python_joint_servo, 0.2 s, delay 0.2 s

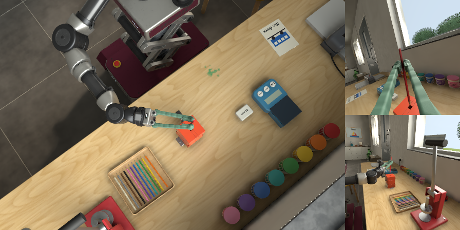R joints -2 111 90 90 -4 41 -102, 264 578 257, -65 73 20, 74 67 -3, 6. Torso joints 217. Camera 449 727 1294, -15 -19 -97, -79 61 0
arm.servo_j([-0.029, 1.940, 1.563, 1.575, -0.066, 0.721, -1.786])
arm.gripper.move(0.006)
torso.move(0.217)

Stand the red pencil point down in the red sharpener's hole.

arm.servo_j([-0.062, 2.014, 1.565, 1.516, 0.009, 0.829, -1.919])
arm.gripper.move(0.000)
